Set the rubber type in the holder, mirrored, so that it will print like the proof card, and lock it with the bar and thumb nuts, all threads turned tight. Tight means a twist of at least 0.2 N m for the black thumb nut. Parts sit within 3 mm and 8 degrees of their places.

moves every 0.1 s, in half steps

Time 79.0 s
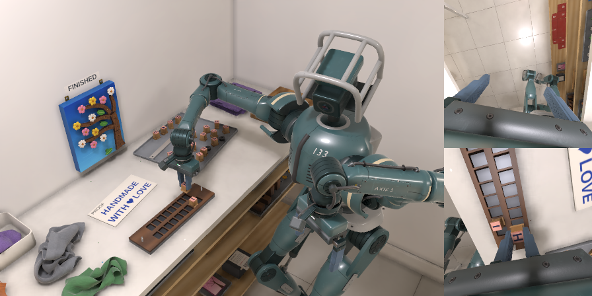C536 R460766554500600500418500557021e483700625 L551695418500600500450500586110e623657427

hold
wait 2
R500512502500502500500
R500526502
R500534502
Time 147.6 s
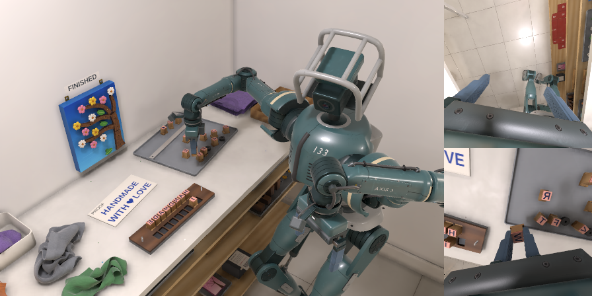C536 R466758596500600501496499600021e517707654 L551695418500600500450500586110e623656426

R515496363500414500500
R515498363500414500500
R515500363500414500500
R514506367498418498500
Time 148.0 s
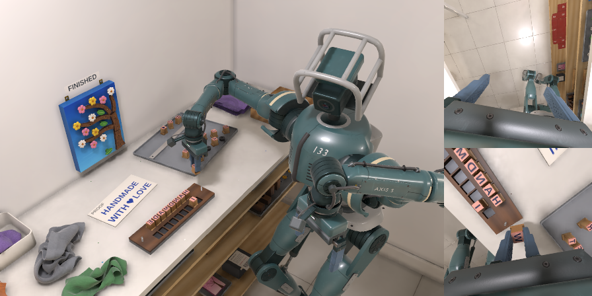C536 R470758567500600501437499578021e496704641 L551695418500600500450500586110e623656426

R512518384498434498500e421486413
R511530408498456500500
R506534444498478502500
R501532476
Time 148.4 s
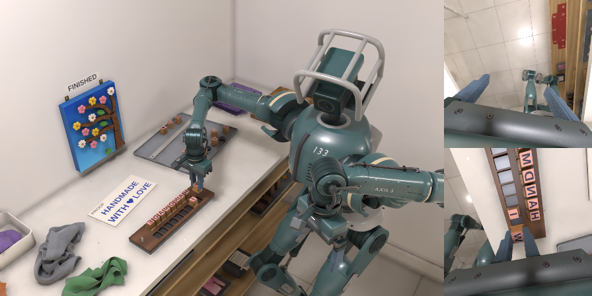C536 R472763551500600500418500557021e483702625 L551695418500600500450500586110e623656426

R498522494
R498512498
R500504500
hold
hold
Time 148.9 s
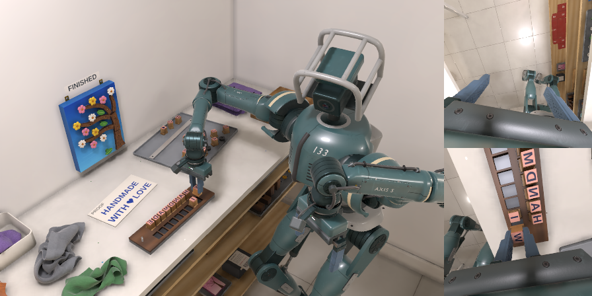C536 R471767550500600500418500557021e482703625 L551695418500600500450500586110e623656426

hold
R502514500
R502526500
R502532500
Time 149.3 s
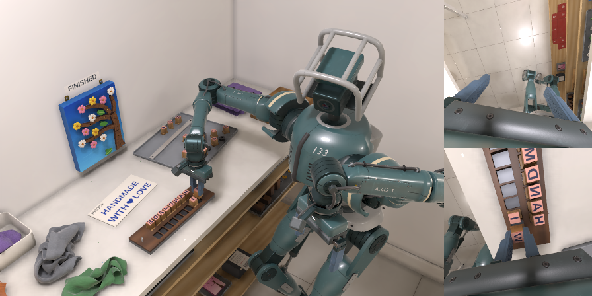C536 R472769550500600500418500557021e482704624 L551695418500600500450500586110e623656426

R500530500
R500526500
R500520500
R502516500
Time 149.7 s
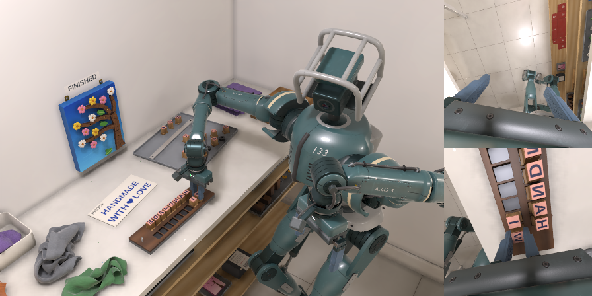C536 R472775550500600500418500557021e482706624 L551695418500600500450500586110e623656426

R502512498
R502506500
hold
hold
R502504500502500500512
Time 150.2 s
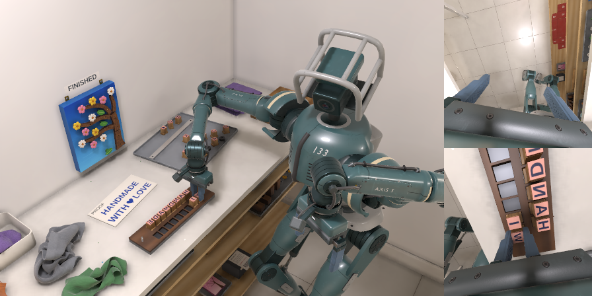C536 R472776550500600500418500557021e482707624 L551695418500600500450500586110e623656426

hold
R500502500500500500500
hold
R500490500
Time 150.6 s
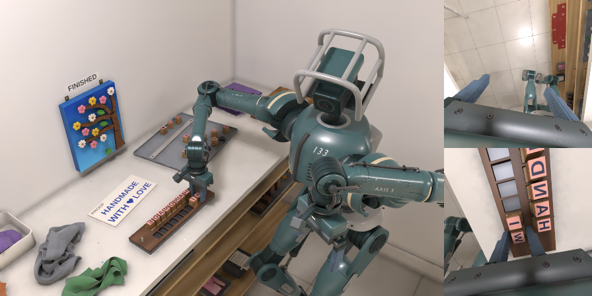C536 R472777550500600500418500557033e481707624 L551695418500600500450500586110e623656426

R500474498
R500458504
R501446518500502500500
R497448544500506500500
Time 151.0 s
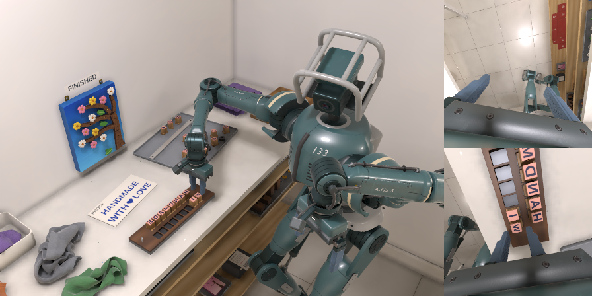C536 R472769552500600500418500558033e483705626 L551695418500600500450500586110e623656426

R497460578500510500500
R496476606500514498500
R496488622500516498500
R494494628500516500500
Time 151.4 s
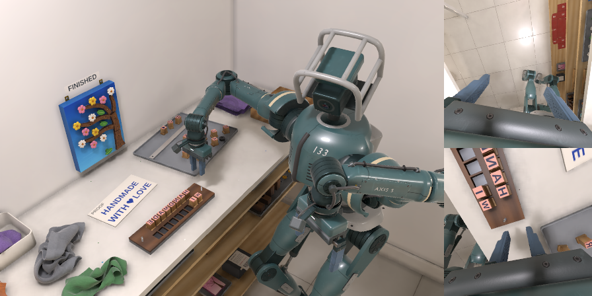C536 R471762575500600499425500566033e498705643 L551695418500600500450500586110e623656426

R494496632502518500500
R494496630502518500500e606516556
R494498628500518500500e602520545
R494506620500516500500
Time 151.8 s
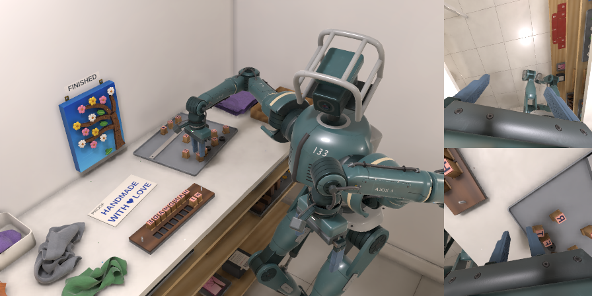C536 R470762599500600499433500574033e520708656 L551695418500600501450500586110e623657426

R495520602502512500500
R496530572502508500500
R497532536
R498526514
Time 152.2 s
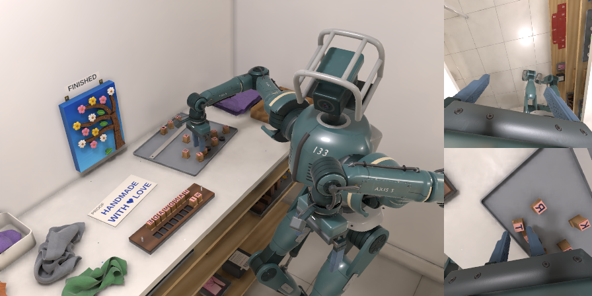C536 R469768615500600500438500579033e531708659 L551695418500600500450500586110e623656426

R500516504
hold
R500502500
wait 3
R500510498
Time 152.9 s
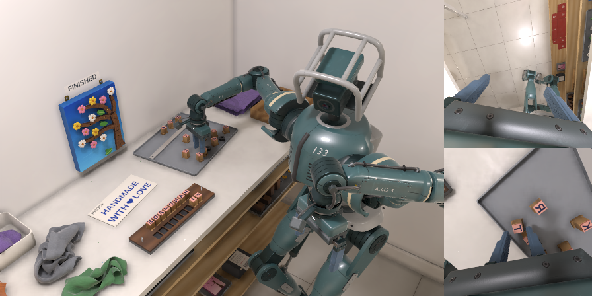C536 R469769616500600500438500579033e531708659 L551695418500600500450500586110e623656426

R500522498500498500500
R500534500
R500538500e492504496
R500532500
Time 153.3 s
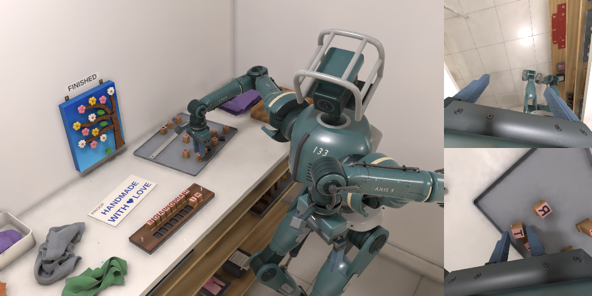C536 R469775616500600500437500578033e530708659 L551695418500600500450500586110e623656426

R500520500
hold
R500502500
hold
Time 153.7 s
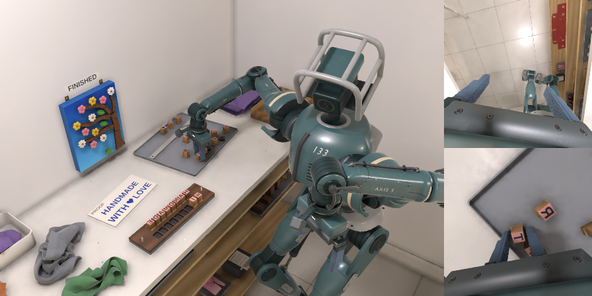C536 R469778616500600500437500578033e530708658 L551695418500600500450500586110e623656426

R500500500500500500480
hold
hold
hold
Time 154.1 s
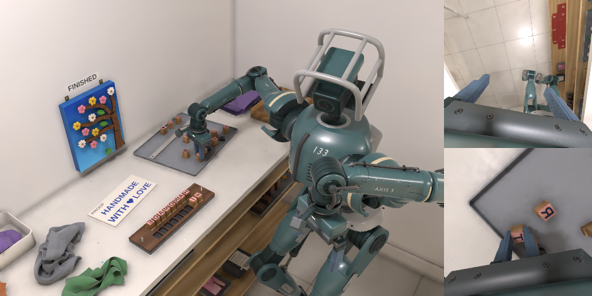C536 R469778616500600500437500578021e530708658 L551695418500600500450500586110e623656426

hold
hold
R500482500500500500490
R500462500
R500440494
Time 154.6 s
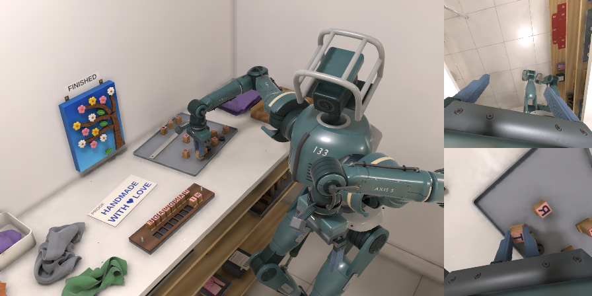C536 R469773616500600500437500578020e530708659 L551695418500600500450500586110e623656426

R500428486500498500500
R497434458500496500500e474504493
R494450428500492498500e443502484
R492470396500488498500
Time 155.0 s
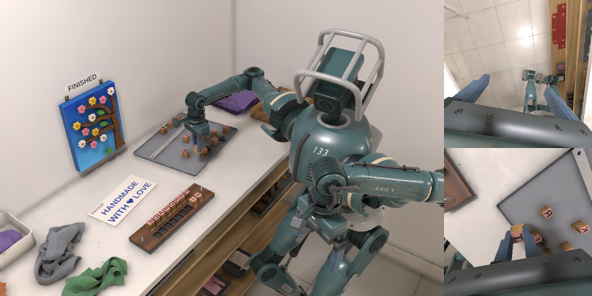C536 R469761607500600500435500576020e525708657 L551695418500600500450500586110e623656426

R492484376500486500500
R491492366500486500500
R489494364500486500500
R489496366498486500500
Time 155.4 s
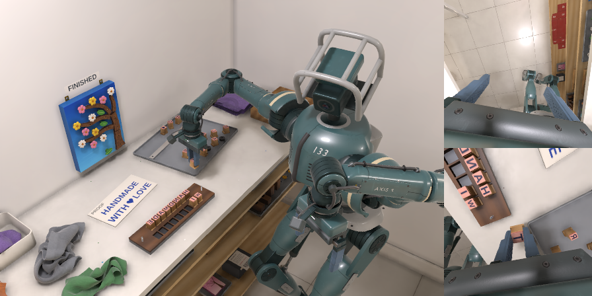C536 R466758577500600501427500568020e502705646 L551695418500600500450500586110e623656426

R491496366498486500500e401478407
R491498366498484500500
R492502370500484502500
R492518388500488500500
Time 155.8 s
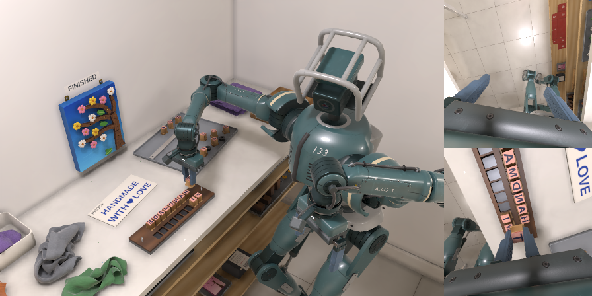C536 R465759549500600501420500560020e483701625 L551695418500600500450500586110e623656426

R493530412498492500500
R496536448
R499532478
R498522494
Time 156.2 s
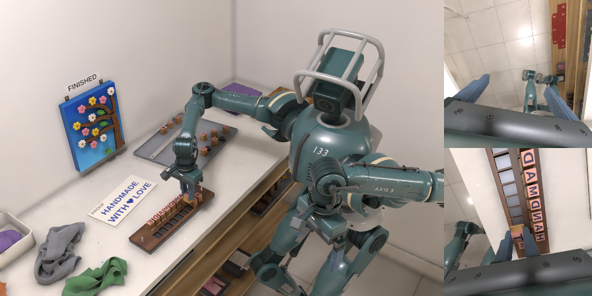C536 R464766539500600500418500558020e476703614 L551695418500600500450500586110e623656426

R500512498
R500504500
hold
hold
R498514502500498500500
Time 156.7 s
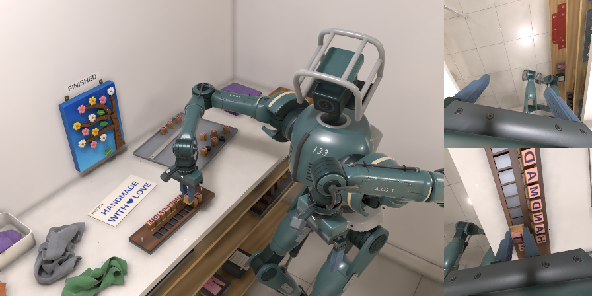C536 R464767539500600500418500558020e476704613 L551695418500600500450500586110e623656426

R498528502
R498534500
R500532500
R502526500
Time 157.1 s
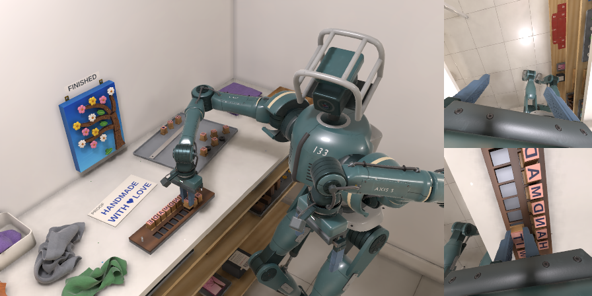C536 R464773539500600500418500557020e476706613 L551695418500600500450500586110e623656426

R502520500
R502514498
R502514500
hold
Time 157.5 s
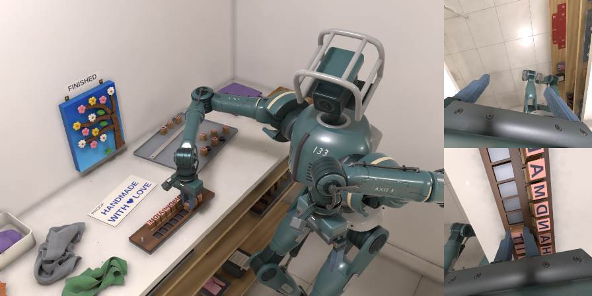C536 R464776539500600500418500557021e476707613 L551695418500600500450500586110e623656426

hold
hold
R502502500500500500512
hold
hold
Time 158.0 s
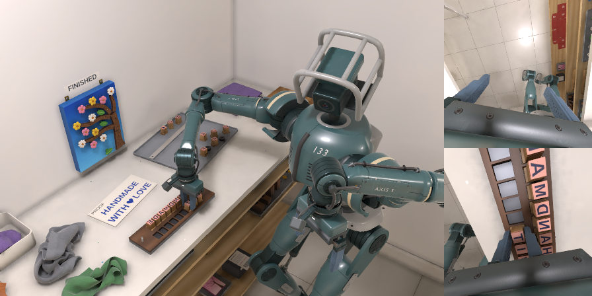C536 R464777539500600500418500557031e476707613 L551695418500600500450500586110e623656426

hold
R500490500
R500474500
R498458506e502478508
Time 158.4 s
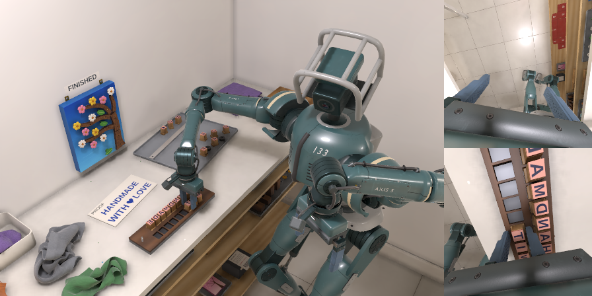C536 R464774539500600500418500557032e476707613 L551695418500600500450500586110e623656426

R497448518
R491450544498506502500
R487460576496514504500
R482472605494524504500
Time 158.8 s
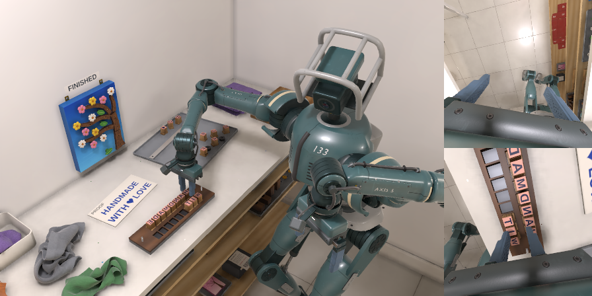C536 R463764548498600498421500561032e481703623 L551695418500600500450500586110e623656426

R480486621492532506500
R478494627490536508500
R476498627490538510500
R476498629492540512500e603514579
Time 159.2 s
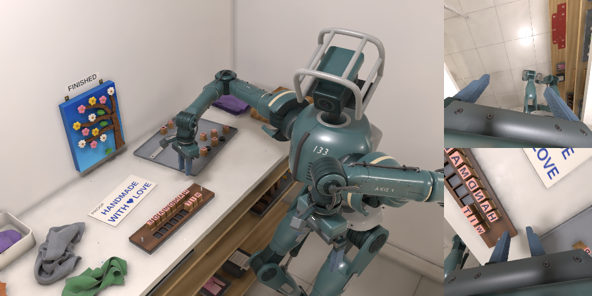C536 R458762574491599492439501579032e500704644 L551695418500600500450500586110e623656426

R476498629494538512500e604514565
R474498629494538512500e600516551
R474498631494540512500e593516541
R476498631494540514500
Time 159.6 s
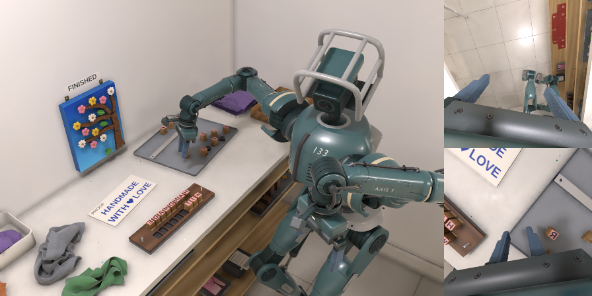C536 R453762602480598492464500593032e521708656 L551694418500600500450500586110e623656426

R476498633496538514500
R476498633498538514500
R476498633500538514500e554512510
R476496631500538514500
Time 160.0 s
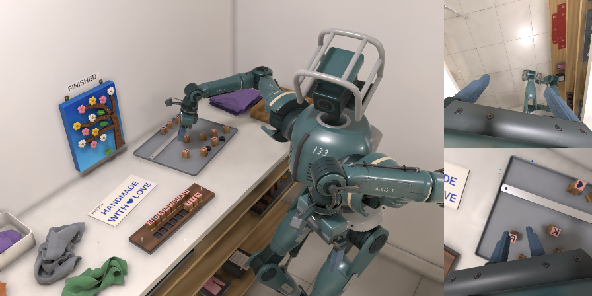C536 R448761630468595497491500600032e535710660 L551695418500600500450500586110e623656426

R476498633500540514500
R477498635503540516500e526504503
R476496633503538516500e516506501
R476498633502538514500e504506500
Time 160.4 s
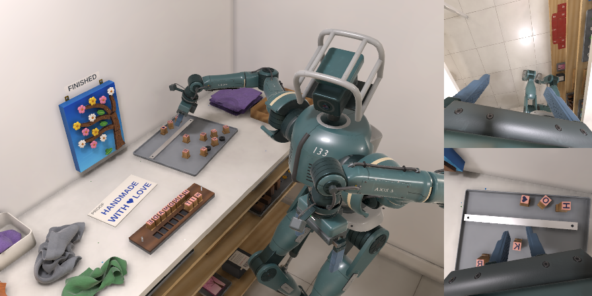C536 R443760658459591508520500598032e540711660 L551695418500600500450500586110e623657426

R478502633504536514500e492508498
R480512621504530512500
R483524601504520508500
R488534568504512504500
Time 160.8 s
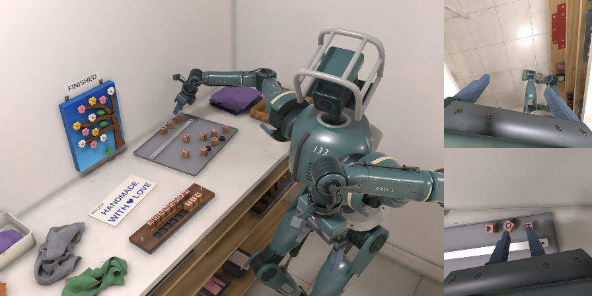C536 R439763684455587519541501591032e538712660 L551695418500600500450500586110e623656426

R491532534
R494524512
R498514502
R498508500
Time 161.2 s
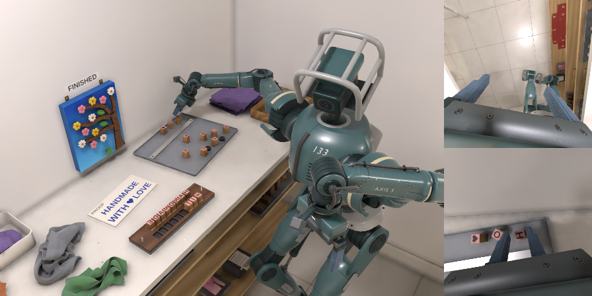C536 R438768689455586521542500591032e535712659 L551695418500600500450500586110e623656426

hold
hold
hold
R502510498500494500500e504514500 Le498508504
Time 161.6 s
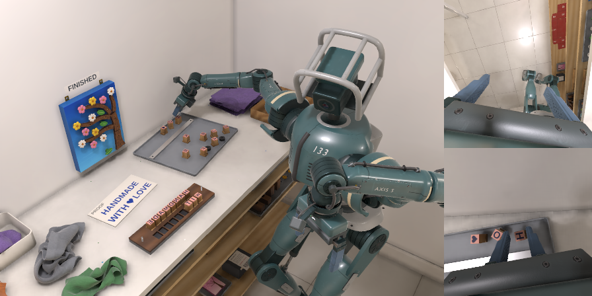C536 R437769689454586521542500591032e535712659 L551695418500600500450500586110e623656426

R504524498500488500500
R504536498
R500538498
R498532498
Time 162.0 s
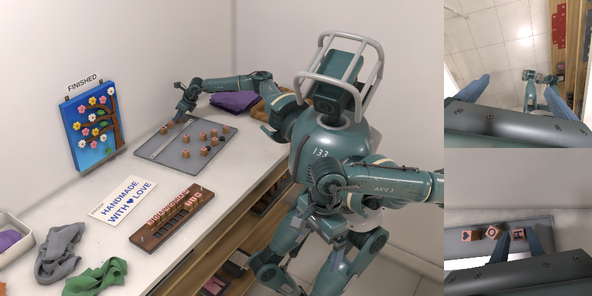C536 R438776689453586519537500593032e535714659 L551694418500600500450500586110e623657426

R500520500
R500508500
hold
R500500500
